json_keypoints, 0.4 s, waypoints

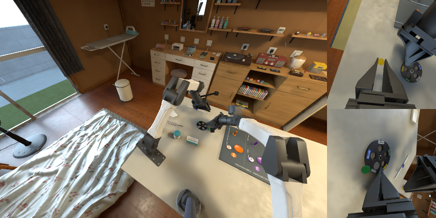R 462 132 15, 15 71 -69, 6 68 73, 0. L 554 169 63, 16 -57 -81, -97 -25 -2, 17. Camera -99 53 647, 53 46 -71, 66 -75 0
{"right": {"points": [444.4, 46.7, 96.9, 461.3, 125.5, 7.4, 462.5, 139.2, 22.0]}, "left": {"points": [533.9, 237.9, 159.8, 535.7, 164.8, 62.8, 571.6, 174.1, 63.6]}}

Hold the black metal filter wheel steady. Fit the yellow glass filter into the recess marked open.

{"right": {"points": [444.5, 46.7, 97.1, 461.3, 125.4, 7.6, 462.6, 139.1, 22.1]}, "left": {"points": [449.8, 238.4, 151.0, 452.2, 165.5, 54.0, 486.9, 174.4, 54.8]}}
